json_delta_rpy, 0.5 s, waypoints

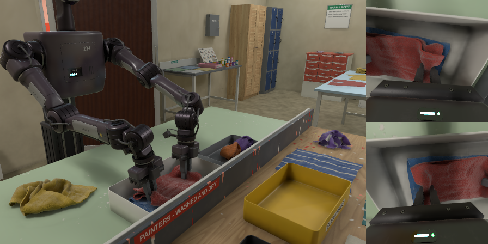R 661 -117 48, 8 12 -99, 1 99 12, 13. L 664 58 47, 8 -11 -99, 0 99 -11, 14. Base. Camera 1238 -671 562, -60 74 -31, 78 63 0

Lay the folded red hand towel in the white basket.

{"right": {"position": {"x": -0.1, "y": -25.7, "z": 1.1}, "rotation": {"roll": -0.5, "pitch": 0.2, "yaw": 0.0}, "grip": 0.72}, "left": {"position": {"x": -0.6, "y": 27.1, "z": 0.9}, "rotation": {"roll": 0.0, "pitch": 0.1, "yaw": 0.0}, "grip": 0.71}}
